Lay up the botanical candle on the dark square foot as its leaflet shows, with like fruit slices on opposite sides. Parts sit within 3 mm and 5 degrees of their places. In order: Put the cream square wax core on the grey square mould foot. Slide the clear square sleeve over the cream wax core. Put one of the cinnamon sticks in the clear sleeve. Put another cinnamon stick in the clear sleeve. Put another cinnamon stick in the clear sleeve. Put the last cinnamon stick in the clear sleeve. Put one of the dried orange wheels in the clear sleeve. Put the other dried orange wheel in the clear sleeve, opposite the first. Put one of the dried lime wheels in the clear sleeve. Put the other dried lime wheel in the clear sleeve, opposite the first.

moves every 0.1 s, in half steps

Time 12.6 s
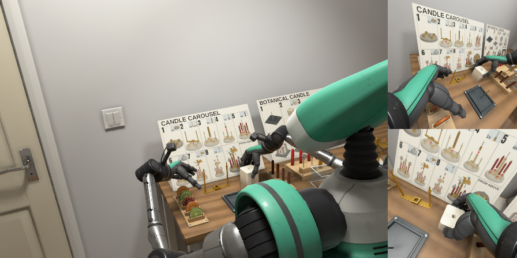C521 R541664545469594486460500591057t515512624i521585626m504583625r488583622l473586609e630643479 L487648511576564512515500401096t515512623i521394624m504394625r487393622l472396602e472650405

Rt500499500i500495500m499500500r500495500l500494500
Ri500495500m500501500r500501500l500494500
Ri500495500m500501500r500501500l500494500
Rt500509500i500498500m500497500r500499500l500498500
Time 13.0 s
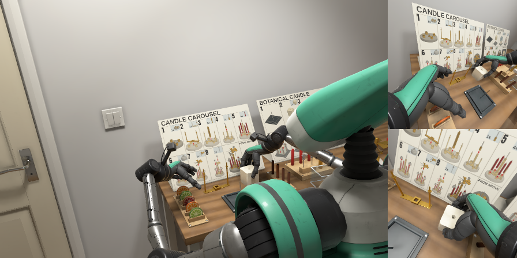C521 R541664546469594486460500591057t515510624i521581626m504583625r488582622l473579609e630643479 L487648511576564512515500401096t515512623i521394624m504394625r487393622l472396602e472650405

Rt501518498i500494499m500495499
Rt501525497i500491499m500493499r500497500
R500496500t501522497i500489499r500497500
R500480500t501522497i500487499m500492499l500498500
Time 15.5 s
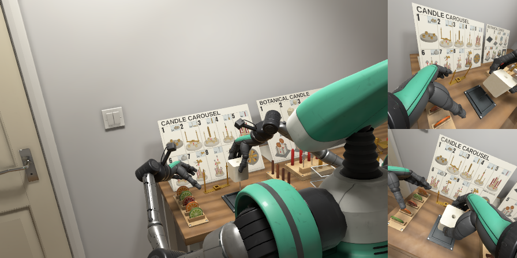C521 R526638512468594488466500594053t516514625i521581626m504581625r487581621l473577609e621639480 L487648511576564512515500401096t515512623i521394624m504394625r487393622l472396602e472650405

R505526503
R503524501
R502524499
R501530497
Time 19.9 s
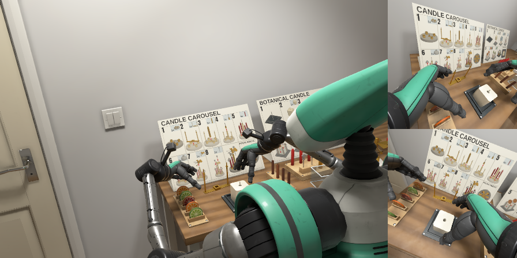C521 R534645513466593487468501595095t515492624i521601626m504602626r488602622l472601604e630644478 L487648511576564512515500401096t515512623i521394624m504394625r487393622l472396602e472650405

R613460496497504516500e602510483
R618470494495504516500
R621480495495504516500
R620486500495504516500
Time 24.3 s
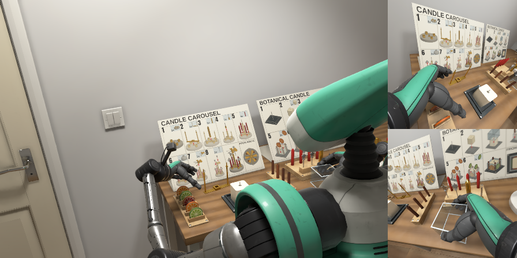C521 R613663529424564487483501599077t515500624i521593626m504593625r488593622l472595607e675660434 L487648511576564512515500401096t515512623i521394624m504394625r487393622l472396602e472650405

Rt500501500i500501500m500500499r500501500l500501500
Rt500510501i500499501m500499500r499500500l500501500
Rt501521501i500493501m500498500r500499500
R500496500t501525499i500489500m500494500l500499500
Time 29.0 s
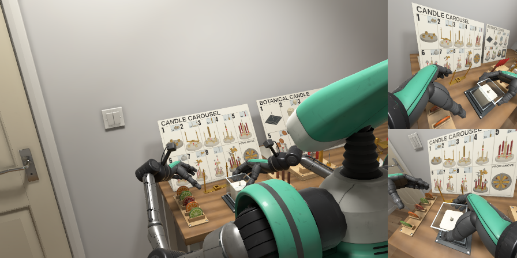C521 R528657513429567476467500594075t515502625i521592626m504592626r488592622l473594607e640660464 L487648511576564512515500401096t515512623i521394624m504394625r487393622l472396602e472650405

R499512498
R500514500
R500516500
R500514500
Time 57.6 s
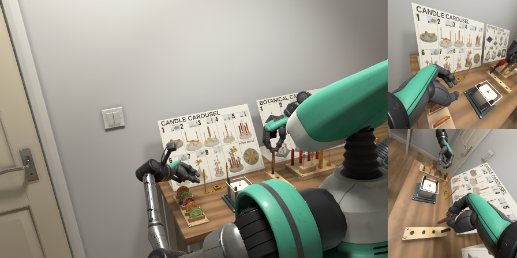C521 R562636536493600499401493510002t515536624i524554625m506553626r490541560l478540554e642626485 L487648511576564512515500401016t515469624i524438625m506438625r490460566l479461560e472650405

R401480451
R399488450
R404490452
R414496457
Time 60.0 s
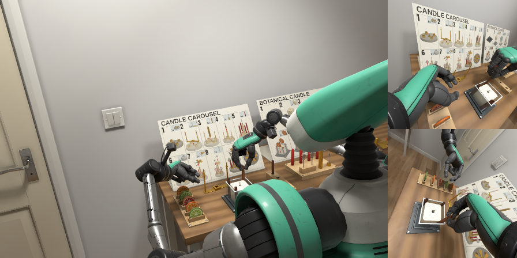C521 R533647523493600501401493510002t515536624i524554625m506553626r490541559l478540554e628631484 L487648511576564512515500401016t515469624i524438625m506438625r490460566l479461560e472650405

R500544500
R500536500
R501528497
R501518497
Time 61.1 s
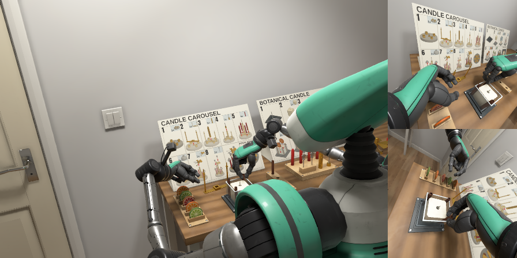C521 R533655522493600501401493510002t515536624i524554625m506553626r490541559l478540554e629635483 L487648511576564512515500401016t515469624i524438625m506438625r490460566l479461560e472650405

Rt500499500i500501500m500501500
Rt500498500i500502500m500502500
Rt500498500i500503500m500503500
Rt500497500i500503500m500503500
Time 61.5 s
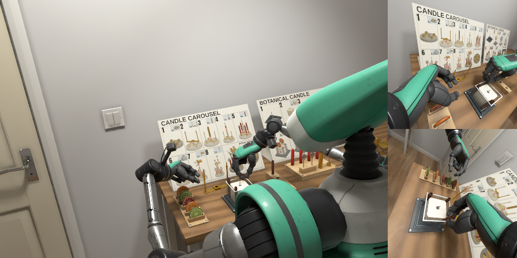C521 R533655522493600501401493510007t515534624i524556626m506555626r490541559l478540554e629635483 L487648511576564512515500401016t515469624i524438625m506438625r490460566l479461560e472650405

Rt500493500i500509500m500511500r500500502l500500502
Rt500495500m500509500
Rt500498500l500500503
Rr500500502
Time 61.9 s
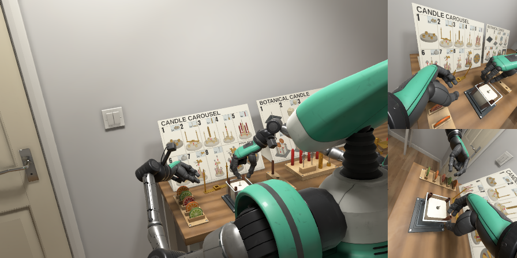C521 R533655522493600501401493510021t515528624i524564625m506565626r490541561l478540556e629635483 L487648511576564512515500401016t515469624i524438625m506438625r490460566l479461560e472650405

Rr500500502
Rr500500502l500500501
R500488500m500500499r500500502
R500468500r500500502
R514452510l501499501
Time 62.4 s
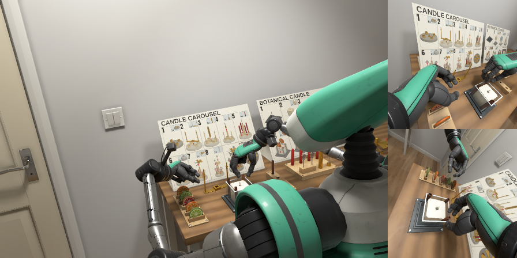C521 R533652523493600501401493510021t515529624i524565626m506565625r490541564l478540558e628634483 L487648511576564512515500401016t515469624i524438625m506438625r490460566l479461560e472650405

R536448526r500500501
R562460547499500498500r500499501
R577482561l500499501
R586498568497500499500
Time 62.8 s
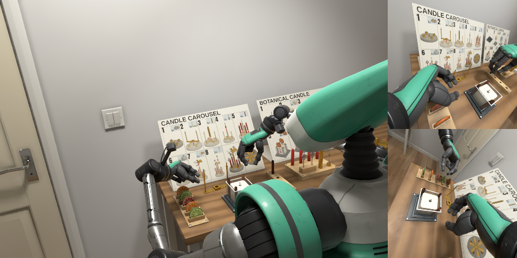C521 R543645530493600501401493510021t515529624i524565626m506565625r490540566l479539559e632630484 L487648511576564512515500401016t515469624i524438625m506438625r490460566l479461560e472650405

R589506569
R588506568
R585510564
R570520552498500501500
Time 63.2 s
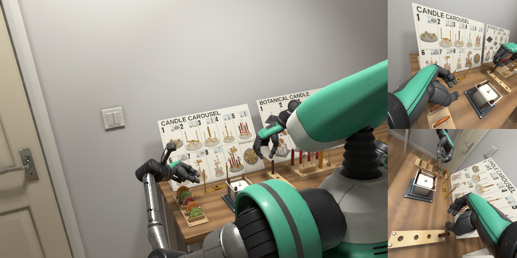C521 R560646544493600500401493510021t515529624i524565626m506565625r490540566l478539560e638628485 L487648511576564512515500401016t515469624i524438625m506438625r490460566l479461560e472650405

R545538533
R520548516499500498500
R506544506
R500528500
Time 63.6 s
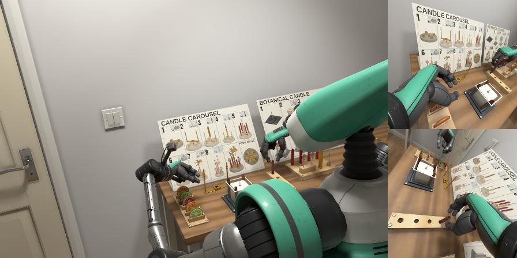C521 R566654549494600499401494509021t515529624i524565626m506565625r490540566l478539560e639630484 L487648511576564512515500401016t515469624i524438625m506438625r490460566l479461560e472650405

R499512498
hold
hold
hold
Rt500505500i500494500m500496500
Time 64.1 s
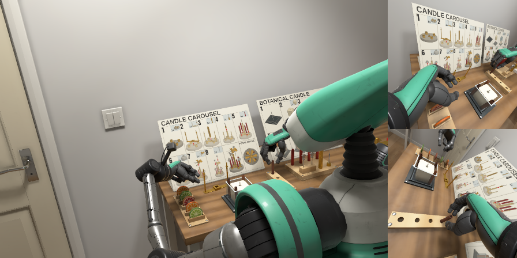C521 R566656549494600499401494510020t515529624i524565626m506565625r490540566l478539560e639631484 L487648511576564512515500401016t515469624i524438625m506438625r490460566l479461560e472650405

hold
Rt500505500i500494500m500496500
Rt500505500i500494500m500496500
Rt500504500i500494500m500496500
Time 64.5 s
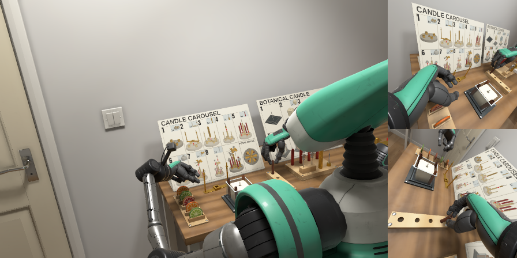C521 R566656549494600499401494510007t515536625i524557626m506559625r490540566l478539560e639631484 L487648511576564512515500401016t515469624i524438625m506438625r490460566l479461560e472650405

Rt500505500i500494500m500496500
Rt500505500i499495499m500495500
Rt500503499i499498499m500499500
Rt501506497i499497498m500498498r500501498l501501498
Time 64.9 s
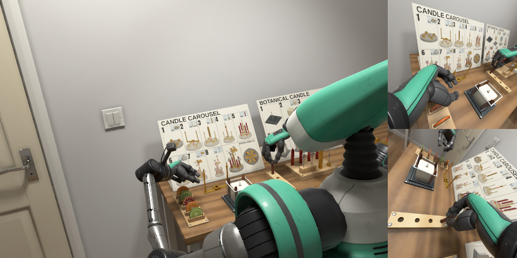C521 R566656549494600499401494510003t515537625i524553626m506557626r490540566l478539560e639631484 L487648511576564512515500401016t515469624i524438625m506438625r490460566l479461560e472650405

Ri499498499r500500497
R500490500t501508498i499496499m500496498r500500497l501501497
R500470500t500507499r500500497
R500446500m500495499r500500497l500500498e501472508
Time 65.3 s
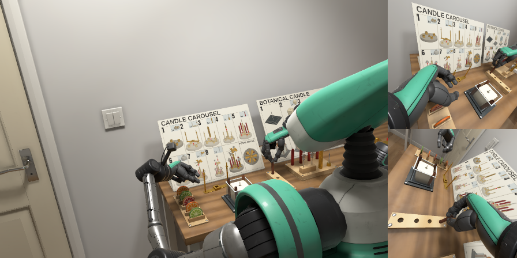C521 R566653549494600499401494510002t515538625i524552626m506558625r490540562l479540556e639630484 L487648511576564512515500401016t515469624i524438625m506438625r490460566l479461560e472650405

R499428498l500500498
R491418486
R475418464r500501498l500501498
R459434440
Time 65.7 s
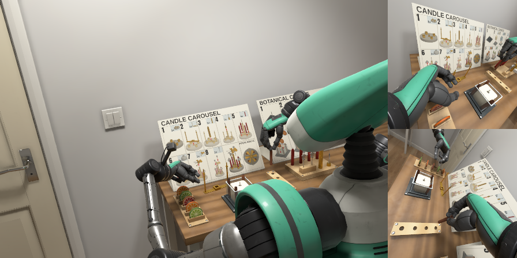C521 R563637544494600499401494510002t515538625i524552625m506557626r490541560l478540554e638624486 L487648511576564512515500401016t515469624i524438625m506438625r490460566l479461560e472650405

R447460423
R439482413
R436492410498500501500
R436494410
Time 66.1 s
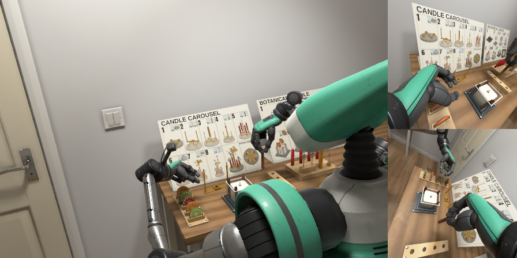C521 R551633527494600499401494510001t515538625i524552625m506557626r490541559l478541553e638626485 L487648511576564512515500401016t515469624i524438625m506438625r490460566l479461560e472650405

R436492410e487508498
R439494413
R447498423
R461510441 L500500500
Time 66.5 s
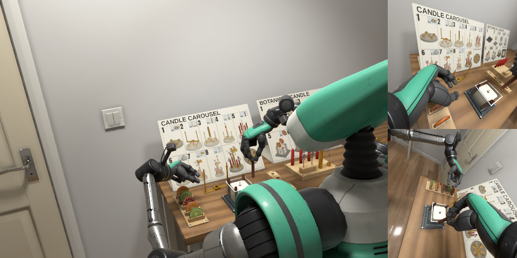C521 R540632511494600499401494510001t515538625i524552625m506557626r490541559l478541553e635628485 L487648511576564512515500401016t515469624i524438625m506438625r490460566l479461560e472650405

R476522466
R491524486t501507498i500498500r500501500
hold
hold
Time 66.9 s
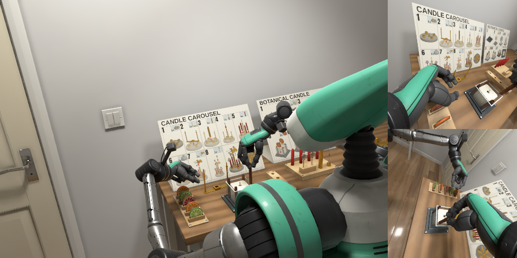C521 R538636508494600499401494510001t515538625i524552626m506557626r490542559l478541553e634630484 L487648511576564512515500401016t515469624i524438625m506438625r490460566l479461560e472650405

R500500500
R500500500
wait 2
R502504499498500501500
R504508499
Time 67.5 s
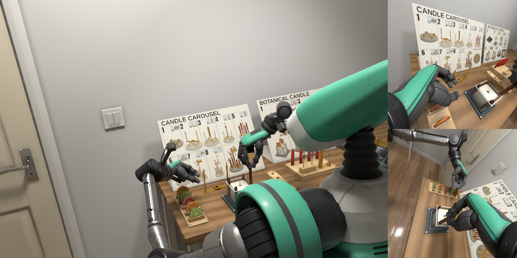C521 R538637508493600498401494510001t515538625i524552626m506557626r490542559l478541553e634630484 L487648511576564512515500401016t515469624i524438625m506438625r490460566l479461560e472650405

R504510499
R502510499
R502510499
R503510497
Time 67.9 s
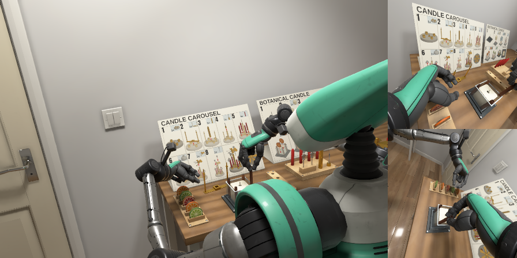C521 R538639508493600498401494510001t515538625i524552626m506557626r490542559l478541553e635632484 L487648511576564512515500401016t515469624i524438625m506438625r490460566l479461560e472650405

R503508497
R503508497
R500512500
R500520500
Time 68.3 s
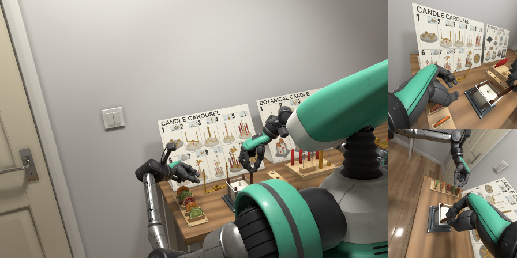C521 R539641507493600498401493510001t515538625i524552626m506557626r490542559l478541553e636633483 L487648511576564512515500401016t515469624i524438625m506438625r490460566l479461560e472650405

R498530501
R500540500
R500544500
R502544499
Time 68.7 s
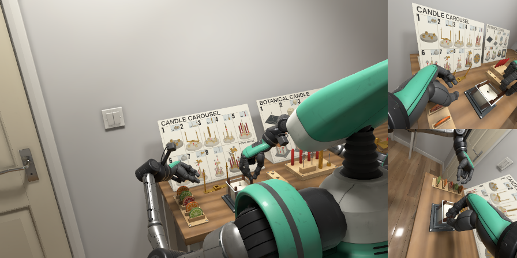C521 R539649507493600498401494510001t515538625i524552626m506557626r490542559l478541553e637636482 L487648511576564512515500401016t515469624i524438625m506438625r490460566l479461560e472650405

R502536499
R500528500
R500518500t502507498
R500510500
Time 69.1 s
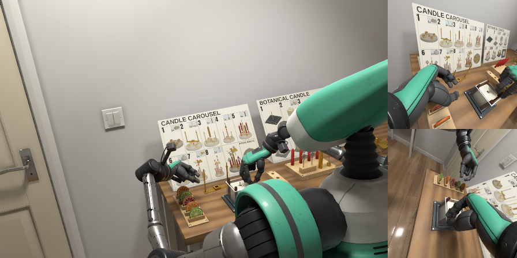C521 R539654508493600498401494510001t516538625i524552626m506557626r490542559l478541553e638639480 L487648511576564512515500401016t515469624i524438625m506438625r490460566l479461560e472650405

hold
hold
hold
Rt500504499i500499500m500498499 L499500496498498507500
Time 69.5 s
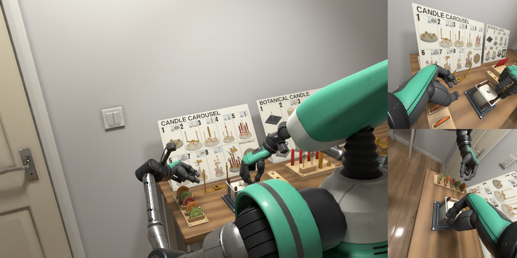C521 R539654508493600498401494510001t516538625i524552626m506557626r490542559l478541553e638639480 L487648511576564512515500401016t515469624i524438625m506438625r490460566l479461560e472650405

Rt499500500i500499500m500499500 L499502490496498514500
Rt500499500i500501500m500501500 L497504484494496525500
Rt500498500i500503500m500502500 L496508480494494532500
Rt500498500i501506501m500503500 L496508480493492536500
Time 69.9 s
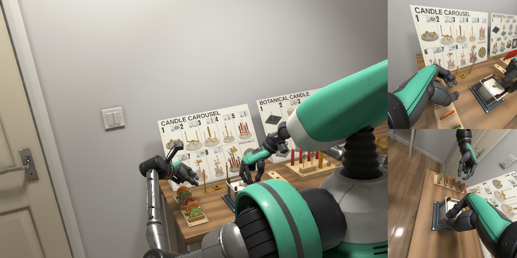C521 R539654508493600498401494510004t516536625i524551626m507559626r490542559l478541553e638639480 L486649508562577512519500402016t515469624i524438625m506438625r490460566l479461560e469648402

R500494500t500497500i501506501m500503500 L497510478491492537500
R500478500t500493500i501515500m500508500r500500502l500500502 L497508480489492537500
R503458501499500503500t500492499i500515499m500509499r500500503 L497508480491492537500
R510448509493508504500i499513499m500505499r500501503 L497508480492494539500
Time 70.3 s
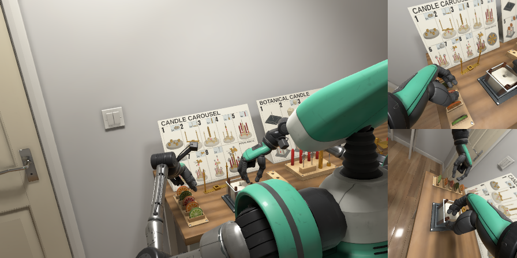C521 R539649508492600497401493510022t515529625i524565626m507567625r490542561l478541555e638638481 L484652504540591509525499403016t515469624i524438625m506438625r490460566l479461560e466645399

R517450520486516509500i499504499r500500502l500500502 L497510478492494539500
R525470530479524511500m500499500r500500502 L497510478490494539500
R530488534475526513500 L497512480491492537500
R531500536475528513500r500500502l500500502 L498510482492492534500
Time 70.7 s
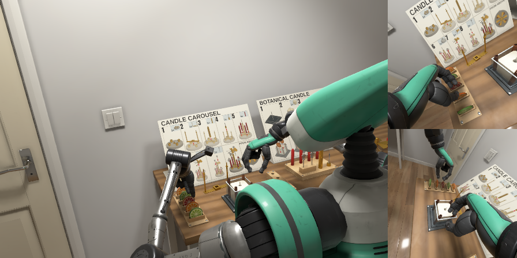C521 R544644513483597484404488527024t515527624i524566626m507567625r490542564l478541557e640637481 L483654499515599505530500405016t515469624i524438625m506438625r490460566l479461560e464642398

R530502534475528515500 L499508484494494532500
R530502532475528515500r500499501 L497506486494496525500
R530500534475528515500r500499501l501499501 L499506490495496516500
R529500535477528512500r500499501l501498501 L501502496497498509500
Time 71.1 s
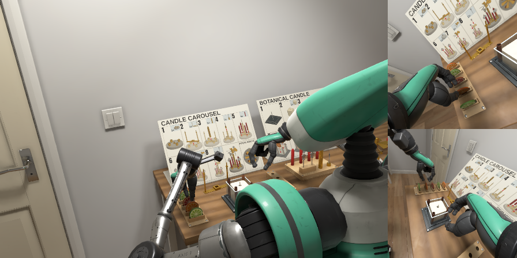C521 R549644520470591473413485547024t515527624i524566626m507567625r490541565l478540559e646640478 L482656497500600502533502406016t515469624i524438625m506438625r490460566l479461560e463641399

R529502535475528513500r500499501l501499500
R530502532475528515500l500499501e528506489
R530502532475528515500
R532502532477528514500
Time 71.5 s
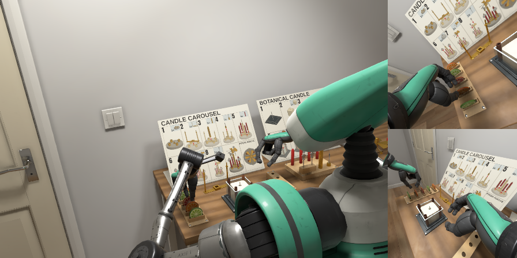C521 R554644526455582465425487565024t515527624i524566626m507567625r490540566l478539560e651641476 L482656497498600501533502406016t515469624i524438625m506438625r490460566l479461560e463641399

R530502532475528513500
R530502532475528513500
R530502532475528515500
R529502530477526514500
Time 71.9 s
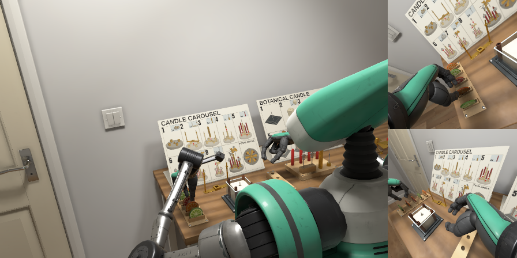C521 R560644532441571462441494580024t515527624i524566626m507567625r490540566l478539560e654643473 L482656497499600501533502406016t515469624i524438625m506438625r490460566l479461560e463641399

R525502525480524511500
R519500519484518508500
R513502513489512506500
R507500508495506504500
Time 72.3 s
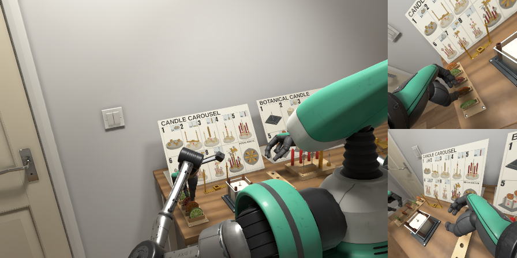C521 R563644536433564462450499587024t515527624i524566626m507567625r490540566l478539560e657644471 L482656497499600501533502406016t515469624i524438625m506438625r490460566l479461560e463641399

hold
hold
hold
L502516499499502498500
L502532499
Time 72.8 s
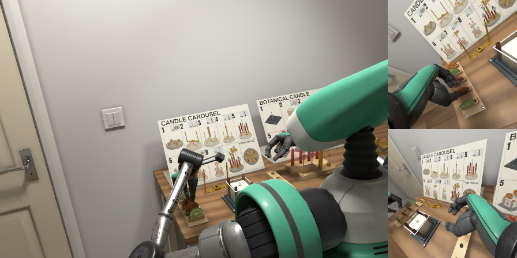C521 R563644536433564462451499587024t515527624i524566626m507567625r490540566l478539560e657645471 L482658497499600501532501405016t515469624i524438625m506438625r490460566l479461560e464641399

L502538499499502498500
L502530499
L502518499
hold
